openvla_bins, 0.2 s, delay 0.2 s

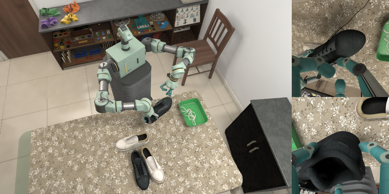R 30 146 1454, 16 40 90, -94 -22 27, 90, tips 0 -57 146, 46 22 146, -47 22 147. L 165 -26 1446, -23 67 70, 71 -37 60, 9, tips 0 0 147, 16 -9 109, -16 -10 109. Base. Camera 1564, -1 -52 -85

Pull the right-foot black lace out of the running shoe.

128 128 128 128 128 128 135 128 128 128 128 128 128 128 128 128 124 134 126 128 128 128 17 128 128 128 128 128 128 128 128 128 128 128 128
